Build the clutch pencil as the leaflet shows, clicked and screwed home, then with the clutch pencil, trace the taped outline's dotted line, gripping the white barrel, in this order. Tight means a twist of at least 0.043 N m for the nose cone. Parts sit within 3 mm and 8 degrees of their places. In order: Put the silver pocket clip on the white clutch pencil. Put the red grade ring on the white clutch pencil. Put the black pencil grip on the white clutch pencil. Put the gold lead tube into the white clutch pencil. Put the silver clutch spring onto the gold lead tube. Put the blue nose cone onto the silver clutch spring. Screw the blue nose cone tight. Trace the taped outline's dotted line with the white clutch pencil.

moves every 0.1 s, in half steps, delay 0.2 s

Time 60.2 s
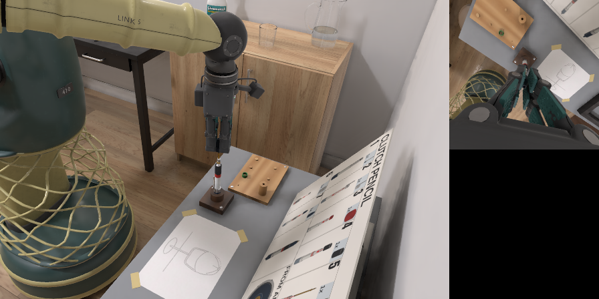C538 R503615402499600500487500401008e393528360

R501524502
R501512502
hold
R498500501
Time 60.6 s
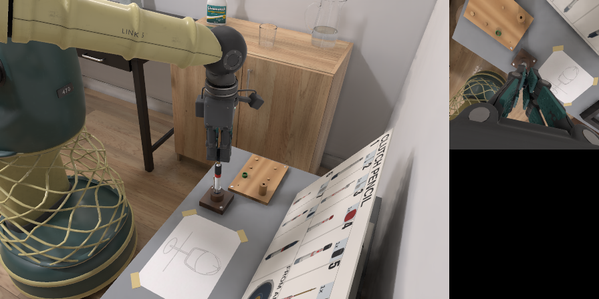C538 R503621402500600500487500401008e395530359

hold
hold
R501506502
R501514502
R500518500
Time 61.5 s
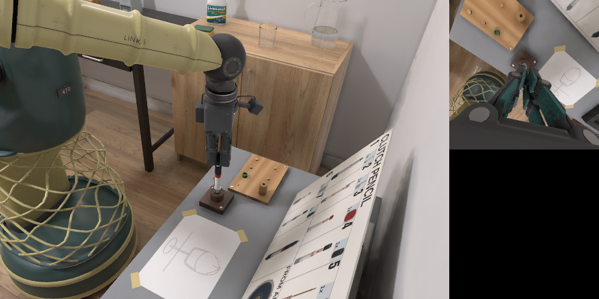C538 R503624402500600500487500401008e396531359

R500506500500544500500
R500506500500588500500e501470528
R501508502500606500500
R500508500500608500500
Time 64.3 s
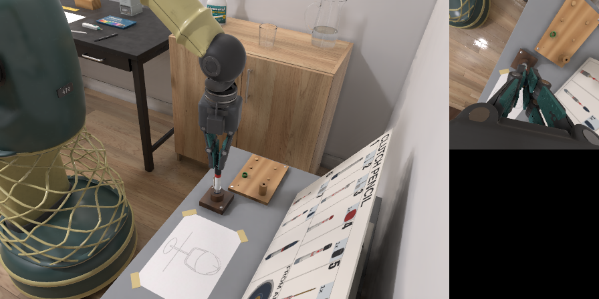C538 R503625402499600500595501470008e413500446

hold
hold
R500506500500500500512
hold
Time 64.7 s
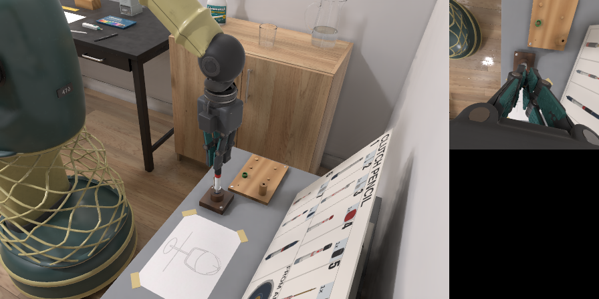C538 R503625402500600500580500439008e412500445

hold
hold
R501498502498496501500
R500500500498462501500
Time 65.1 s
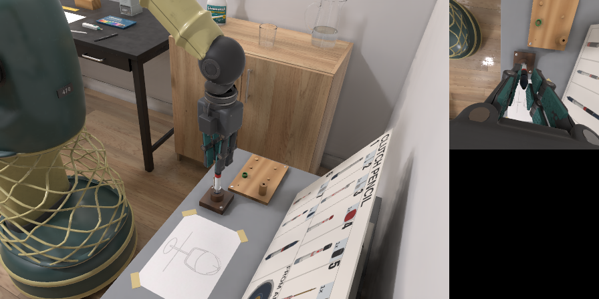C538 R503626402500600500580500439020e413500445

R500500500500422500500
R499498498500402500500e472488412
R500498500500398500500
R501500502500398500500
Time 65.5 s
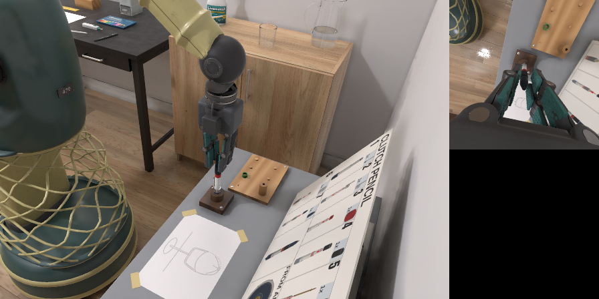C538 R503625402500600500594500465020e411499439

R501500502500398500500
R500498500500398500500
R500498500500398500500
R500500500500398500500e479518413
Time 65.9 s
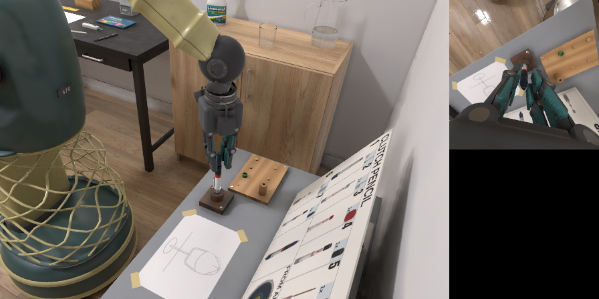C538 R503625402500600500591500541020e405498420

R500500500498398501500
R500498500498398501500
R499498503501400502500e484530418
R499500503501400502500
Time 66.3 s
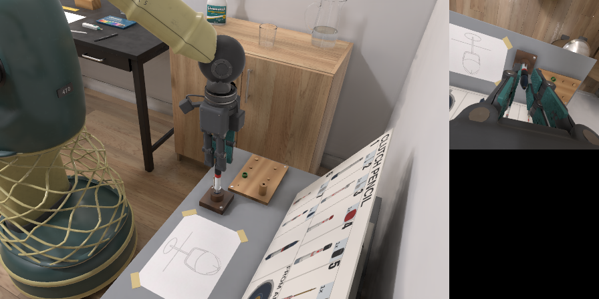C538 R503625401500600499537501593020e401501403

R500500500500398500500
R501500502500398500500
R501498502500398500500e489542430
R500500500500398500500
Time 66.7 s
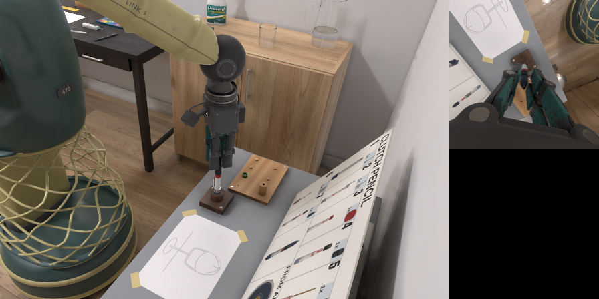C538 R503625402500600500462500592020e398508386

R499502498500398500500
R499500503500398500500e494546446
R499498503500398500500
R500500500500398500500
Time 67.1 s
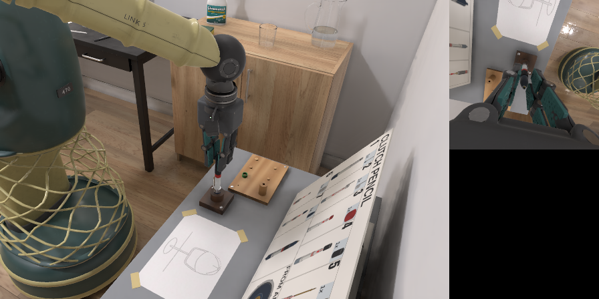C538 R503625401500600500408500539020e397517373

R500500500500398500500e499544457
R501500502500398500500
R500498500500398500500
R500500500498398501500e501540467
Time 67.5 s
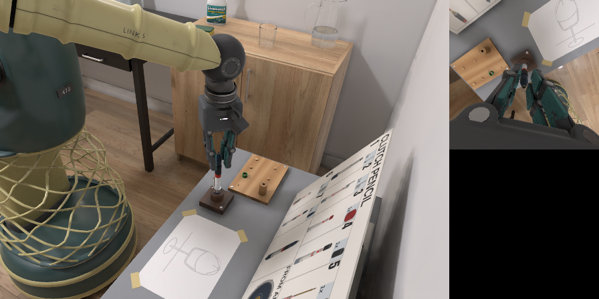C538 R503624402500600500407500464020e396527362

R501500502498404501500
R500500500500438500500
R498500501500476500500
R499498503
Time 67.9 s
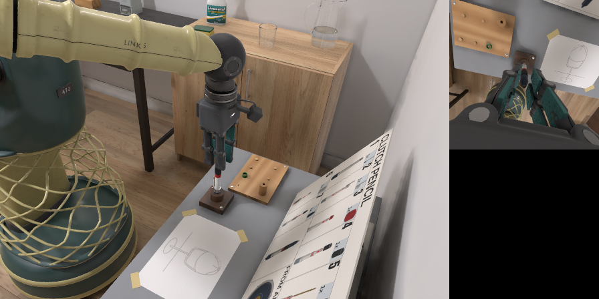C538 R503624402500600499457499410020e396535356

hold
R501500502500500500480
hold
hold
